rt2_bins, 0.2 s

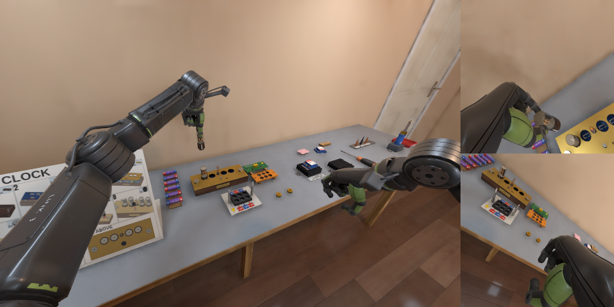R 480 -197 977, -1 -1 -100, 86 51 -1, 17, tips 17 24 106, 17 70 108, 6 44 74, -10 41 66, -22 39 60. L 688 271 1051, 1 -1 -100, -83 -56 0, 12, tips 14 -28 124, 15 -66 126, 7 -45 62, -10 -42 56, -22 -41 51. Base. Camera 111 19 1328, 84 18 -52, 21 -98 0

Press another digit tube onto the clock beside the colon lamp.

0 128 128 128 128 128 128 208 128 128 128 128 128 128 128 128 128 128 128 128 128 128 128 126 110 100 128 128 128 255 128 128 128 128 128 128 128 128 128 128 128 128 128 128 128 128 128 128
